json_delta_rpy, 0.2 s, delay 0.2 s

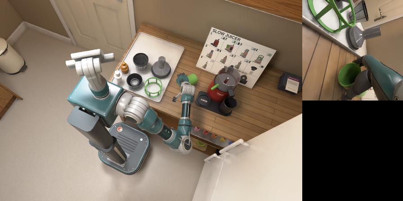R 492 -287 843, 43 -26 -87, 51 86 -1, 96, tips 15 -12 123, 21 102 126, 4 106 125, -13 107 121, -28 104 102. Base. Camera -212 -374 2151, 35 17 -92, 43 -90 0

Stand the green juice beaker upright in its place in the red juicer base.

{"arm": {"grip": 0.65, "thumb": {"thumb_x": 0.2, "thumb_y": 6.2, "thumb_z": 0.2}, "index": {"index_x": -0.6, "index_y": -5.5, "index_z": -0.3}, "middle": {"middle_x": 0.0, "middle_y": -6.9, "middle_z": 0.0}, "ring": {"ring_x": 0.1, "ring_y": -8.0, "ring_z": 0.1}, "little": {"little_x": 0.1, "little_y": -2.7, "little_z": 1.4}}}
